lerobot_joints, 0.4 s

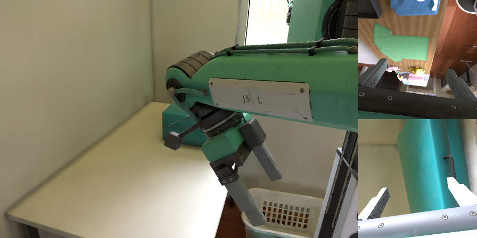R joints 22 108 -118 131 -59 -77 57, 168 -591 1051, 74 -46 -49, -51 9 -85, 110. L joints 87 89 -99 130 97 -116 -155, 263 465 1170, -58 20 -79, -33 -95 0, 110. Torso joints 843. Base. Camera 338 829 1443, 16 -90 -40, -98 -17 1
{"right_j1.pos": 21.8, "right_j2.pos": 107.7, "right_j3.pos": -118.0, "right_j4.pos": 131.5, "right_j5.pos": -59.3, "right_j6.pos": -76.6, "right_j7.pos": 57.5, "right_grip.pos": 100, "left_j1.pos": 86.9, "left_j2.pos": 89.0, "left_j3.pos": -99.3, "left_j4.pos": 129.8, "left_j5.pos": 96.9, "left_j6.pos": -115.7, "left_j7.pos": -155.1, "left_grip.pos": 100, "t1.pos": 842.8, "forward.pos": 0.0, "left.pos": 0.0, "turn_left.pos": 0.0}

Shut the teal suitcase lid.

{"done": true}
